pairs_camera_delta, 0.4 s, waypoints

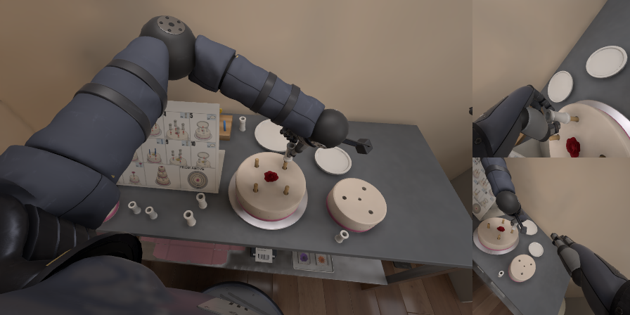R 405 14 303, -1 60 80, -16 -79 59, 29, tips 55 104 74, 27 143 97, 4 154 102, -18 145 98, -40 123 85. L 158 -25 622, -25 54 81, -21 78 -59, 11, tips 15 -28 124, 15 -63 125, 7 -45 63, -10 -43 56, -22 -42 51. Base. Head 25 53. Camera 665, 0 -60 -80

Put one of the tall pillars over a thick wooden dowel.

R: position x=+0 y=+0 z=+0 grip=+1 thumb thumb_x=+0 thumb_y=+0 thumb_z=+0 index index_x=+0 index_y=+0 index_z=+0 ring ring_x=+0 ring_y=+0 ring_z=+0 little little_x=+0 little_y=+0 little_z=+0 | L: position x=+0 y=+4 z=+6 rotation rx=+0.7 ry=-0.4 rz=+0.2 grip=-11 thumb thumb_x=+1 thumb_y=-12 thumb_z=-3 index index_x=+2 index_y=+11 index_z=-3 middle middle_x=+0 middle_y=+1 middle_z=+0 ring ring_x=+0 ring_y=+1 ring_z=+0 little little_x=+0 little_y=+0 little_z=+0 | base forward=+0 left=+0 turn_left=+0.0
